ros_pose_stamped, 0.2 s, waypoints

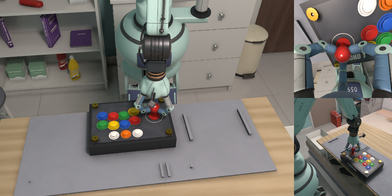R 391 -23 872, 0 0 -100, -65 -76 0, 29, tips 0 -23 132, 19 11 132, -19 11 132. Base. Camera 1059 -87 1583, -71 4 -70, 5 100 1
pose: {position: {x: 0.3914, y: -0.0229, z: 0.8723}, orientation: {x: -0.938, y: 0.347, z: -0.001, w: 0.001}}
gripper: {position: 0.0287}
thumb: {thumb_x: 0.0000, thumb_y: -0.0229, thumb_z: 0.1316}
index: {index_x: 0.0193, index_y: 0.0109, index_z: 0.1317}
middle: {middle_x: -0.0191, middle_y: 0.0111, middle_z: 0.1321}
base: {forward: 0.0000, left: 0.0000, turn_left: 0.000}

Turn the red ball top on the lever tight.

pose: {position: {x: 0.3915, y: -0.0229, z: 0.8738}, orientation: {x: -0.763, y: 0.646, z: -0.001, w: 0.001}}
gripper: {position: 0.0138}
thumb: {thumb_x: 0.0000, thumb_y: -0.0178, thumb_z: 0.1289}
index: {index_x: 0.0101, index_y: 0.0064, index_z: 0.1263}
middle: {middle_x: -0.0099, middle_y: 0.0055, middle_z: 0.1268}
base: {forward: 0.0002, left: 0.0000, turn_left: 0.000}
